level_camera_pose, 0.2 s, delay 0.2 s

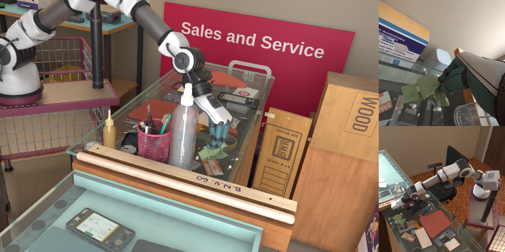R 119 491 823, -1 100 -8, 75 -5 -66, 0, tips 13 42 126, 23 50 126, 4 51 127, -13 47 121. Camera 1441, 5 48 88, 100 -10 0
R530623456499600492575495434000t500500500i500500500m500500500r500500500

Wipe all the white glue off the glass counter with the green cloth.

R529609455499600492575495434000t503513496i498492497m501493497
